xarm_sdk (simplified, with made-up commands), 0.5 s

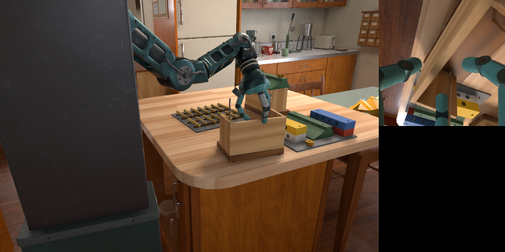R 203 -519 1066, 0 -20 -98, 100 -2 0, 60, tips 0 -38 152, 33 19 152, -33 19 152. Base. Camera -577 -77 1377, 90 -23 -37, -26 -97 -3
arm.set_servo_cartesian([202.7, -518.7, 1065.7, 179.8, 11.8, 88.7])
arm.set_gripper_position(348)
arm.move_thumb(0.0, -38.4, 152.2)
arm.move_index(33.4, 19.3, 152.3)
arm.move_middle(-33.4, 19.3, 152.3)
base.move(0.0, 0.0, 0.0)

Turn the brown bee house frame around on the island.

arm.set_servo_cartesian([202.5, -518.9, 1002.6, 179.8, 11.8, 88.7])
arm.set_gripper_position(266)
arm.move_thumb(0.0, -31.0, 152.2)
arm.move_index(26.3, 15.5, 152.3)
arm.move_middle(-26.4, 15.5, 152.2)
base.move(0.1, 0.0, 0.0)
